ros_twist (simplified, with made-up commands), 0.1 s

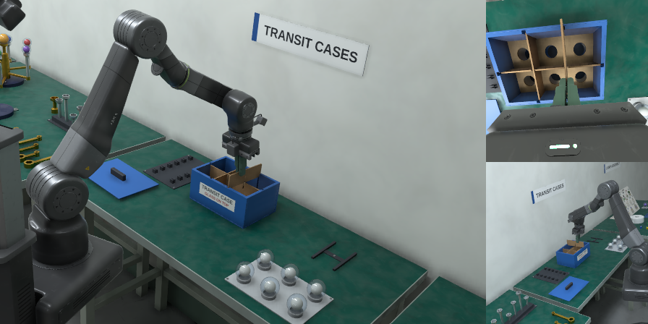R 533 -300 948, 16 -5 -99, -31 -95 0, 2. Base. Camera -907 -827 1729, 84 31 -44, 39 -91 11

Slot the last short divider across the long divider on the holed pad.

twist: {linear: {x: -0.004, y: 0.001, z: -0.074}, angular: {x: -0.02, y: -0.09, z: 0.00}}
gripper: {position: 0.000}
cmd_vel: {linear: {x: 0.000, y: 0.000}, angular: {z: 0.00}}
